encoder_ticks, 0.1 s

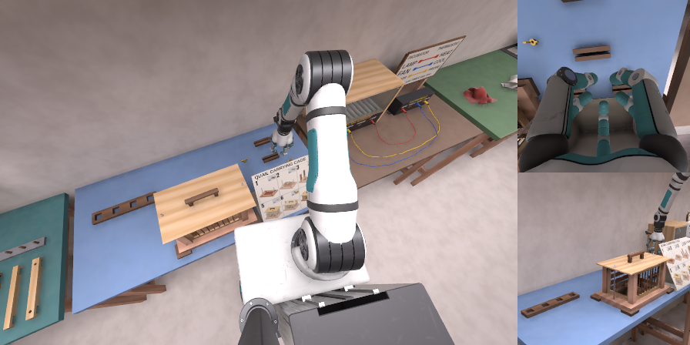R joints 6 50 100 0 23 131, 612 -61 153, 11 -1 -99, -73 -68 -7, 42, tips 0 -29 147, 27 -9 147, 17 23 147, -17 23 147, -27 -9 147. Torso joints 893. Base. Camera 7 173 1004, 49 -10 -87, -19 -98 0
2121,2621,3190,2051,2311,3533,42,0,-29,147,27,-9,147,17,23,147,-17,23,147,-27,-9,147,893,0,0,2048

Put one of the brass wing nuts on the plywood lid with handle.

2162,2696,3115,2046,2346,3657,42,0,-29,147,28,-9,147,17,23,147,-17,23,147,-28,-9,147,893,0,0,2048
